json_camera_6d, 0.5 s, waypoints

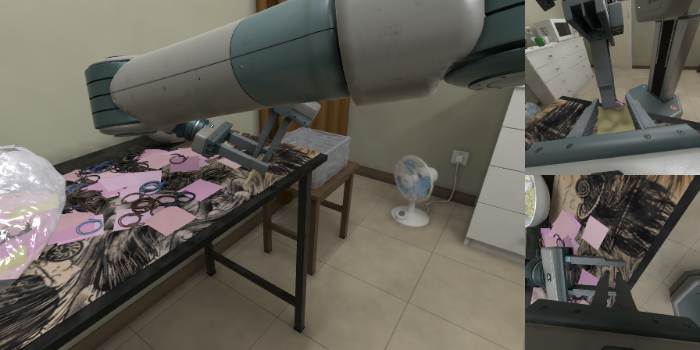R 1 -50 780, -40 76 51, 85 51 -10, 15. L 9 -33 781, 91 42 -4, -24 45 -86, 60. Camera 1136, -2 -89 -46
{"right": {"position": [0.001, -0.050, 0.780], "rotation": [0.335, -0.394, 0.856, 0.852, 0.515, -0.096], "gripper": 0.015}, "left": {"position": [0.009, -0.033, 0.781], "rotation": [0.345, -0.788, -0.509, -0.244, 0.448, -0.860], "gripper": 0.060}}

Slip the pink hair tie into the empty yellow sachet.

{"right": {"position": [0.006, -0.063, 0.771], "rotation": [0.334, -0.394, 0.856, 0.851, 0.517, -0.094], "gripper": 0.015}, "left": {"position": [0.009, -0.032, 0.781], "rotation": [0.345, -0.789, -0.509, -0.244, 0.448, -0.860], "gripper": 0.060}}
